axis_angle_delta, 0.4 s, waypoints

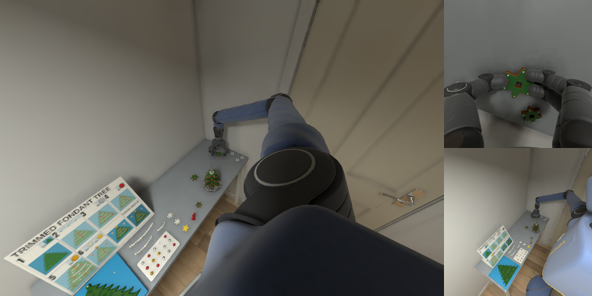R 625 -784 4, 1 1 -100, 89 46 1, 34, tips 0 -30 159, 15 22 159, -15 31 161. Base. Head -55 43. Camera 103 -80 899, 42 -60 -68, -82 -57 0

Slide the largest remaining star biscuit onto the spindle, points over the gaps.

position: -2.6 6.5 11.0; rotation: 0.01 -0.01 1.00 23.0; gripper: 1.9; thumb: 0.0 0.6 -0.2; index: 0.0 -0.1 -0.1; middle: 0.0 -0.7 -0.3
base: 0.0 0.0 0.0
